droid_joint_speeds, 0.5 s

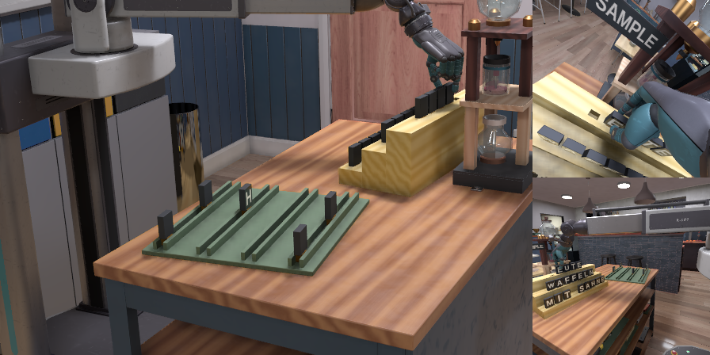R joints -16 88 222 -16 -56 36, 835 198 179, -1 9 -100, 97 -24 -3, 7, tips 16 30 122, 15 69 123, 7 33 78, -8 30 73, -17 31 63. Torso joints 700. Camera 1322 -1745 664, -42 85 -33, 90 42 -5

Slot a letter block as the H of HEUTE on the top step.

[0.01, 0.11, -0.013, -0.05, -0.14, 0.09, 0.83, 0.001, -0.011, 0.000, 0.000, 0.007, -0.001, -0.001, 0.007, 0.016, 0.000, 0.001, 0.005, 0.000, 0.001, 0.006, 0.000]
